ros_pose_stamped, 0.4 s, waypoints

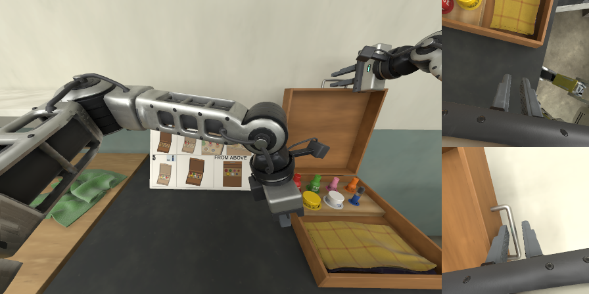R 751 -216 400, 82 47 -33, 33 9 94, 22. L 349 -54 173, 8 -32 -95, -97 -24 0, 16. Base. Head 15 30. Camera 128 23 453, 84 22 -50, 25 -97 0
right_pose: {position: {x: 0.7513, y: -0.2160, z: 0.3999}, orientation: {x: 0.440, y: 0.687, z: 0.512, w: 0.268}}
right_gripper: {position: 0.0221}
left_pose: {position: {x: 0.3489, y: -0.0536, z: 0.1731}, orientation: {x: 0.776, y: -0.609, z: 0.130, w: 0.103}}
left_gripper: {position: 0.0161}
base: {forward: 0.0000, left: 0.0000, turn_left: 0.000}
head: {pan: 0.254, tilt: 0.528}

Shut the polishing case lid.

right_pose: {position: {x: 0.7509, y: -0.2167, z: 0.4000}, orientation: {x: 0.441, y: 0.686, z: 0.512, w: 0.269}}
right_gripper: {position: 0.0002}
left_pose: {position: {x: 0.3488, y: -0.0538, z: 0.1732}, orientation: {x: 0.776, y: -0.608, z: 0.129, w: 0.103}}
